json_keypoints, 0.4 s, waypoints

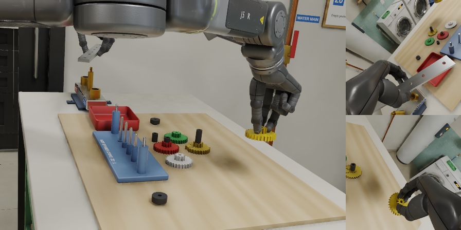R 656 -168 128, 0 0 -100, 87 49 0, 10, tips 15 33 124, 24 58 126, 6 58 125, -10 41 57, -22 41 51. L 424 322 182, 0 0 -100, -94 35 0, 23, tips 15 -28 124, 24 -65 126, 6 -66 125, -10 -43 56, -22 -42 51. Base. Camera 194 -827 355, 37 89 -28, 93 -36 10
{"right": {"points": [655.7, -168.4, 247.6, 642.7, -175.9, 127.6, 668.9, -161.1, 127.6], "thumb": [15.4, 32.8, 124.1], "index": [23.8, 58.3, 125.7], "middle": [6.1, 57.6, 124.6], "ring": [-9.9, 41.2, 57.2], "little": [-21.6, 40.8, 51.3]}, "left": {"points": [424.0, 321.9, 301.7, 403.9, 329.3, 181.7, 443.9, 314.5, 181.7], "thumb": [15.1, -27.6, 124.2], "index": [23.8, -65.0, 125.5], "middle": [5.8, -65.5, 124.6], "ring": [-10.4, -43.2, 55.7], "little": [-22.1, -41.7, 50.7]}, "base": [0.0, 0.0, 0.000]}

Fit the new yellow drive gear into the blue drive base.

{"right": {"points": [585.7, -97.1, 249.1, 576.9, -102.1, 129.2, 594.3, -92.3, 129.1], "thumb": [16.5, 47.8, 119.1], "index": [22.1, 49.4, 122.5], "middle": [5.6, 51.9, 122.5], "ring": [-10.3, 42.5, 55.9], "little": [-21.2, 40.9, 51.0]}, "left": {"points": [423.9, 322.0, 302.3, 411.0, 326.7, 182.3, 436.9, 317.1, 182.3], "thumb": [17.1, -47.7, 118.1], "index": [21.8, -53.1, 121.7], "middle": [6.1, -56.6, 121.5], "ring": [-10.7, -43.5, 55.5], "little": [-21.6, -41.7, 50.7]}, "base": [0.0, 0.1, 0.000]}
